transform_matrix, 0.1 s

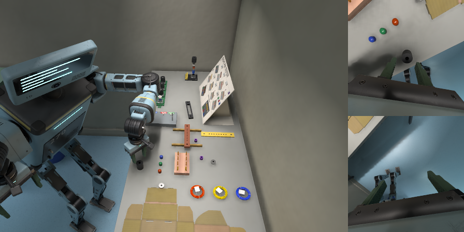R 341 -364 277, 0 0 -100, 0 -100 0, 110. L 476 81 77, 0 0 -100, -34 -94 0, 50. Base. Camera 968 -504 983, -35 68 -65, 89 45 0
right matrix: 1.000 0.001 0.000 0.341 0.001 -1.000 0.000 -0.364 0.000 0.000 -1.000 0.277; gripper: 0.110
left matrix: 0.940 -0.341 -0.003 0.476 -0.341 -0.940 0.004 0.081 -0.004 -0.002 -1.000 0.077; gripper: 0.050
base: 0.000 0.000 0.000

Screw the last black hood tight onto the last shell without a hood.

right matrix: 1.000 0.001 0.001 0.341 0.001 -1.000 -0.001 -0.364 0.001 0.001 -1.000 0.278
left matrix: 0.954 -0.299 0.001 0.477 -0.299 -0.954 -0.004 0.078 0.002 0.004 -1.000 0.049
base: 0.000 0.000 -0.001
